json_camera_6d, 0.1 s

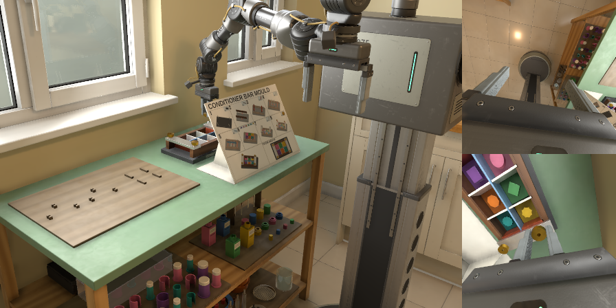R -105 -176 1897, -3 93 38, -63 -31 71, 27. L 208 -108 896, -2 92 38, -76 -27 60, 110. Base. Camera 693, 2 -92 -38
{"right": {"position": [-0.105, -0.176, 1.897], "rotation": [-0.778, 0.219, -0.589, -0.628, -0.310, 0.714], "gripper": 0.027}, "left": {"position": [0.208, -0.108, 0.896], "rotation": [-0.652, 0.278, -0.706, -0.758, -0.266, 0.595], "gripper": 0.110}, "base": [0.000, 0.000, 0.000]}

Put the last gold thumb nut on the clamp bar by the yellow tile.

{"right": {"position": [-0.101, -0.174, 1.924], "rotation": [-0.644, 0.279, -0.712, -0.765, -0.266, 0.587], "gripper": 0.000}, "left": {"position": [0.208, -0.107, 0.896], "rotation": [-0.652, 0.279, -0.706, -0.758, -0.265, 0.595], "gripper": 0.110}, "base": [0.000, 0.000, 0.000]}
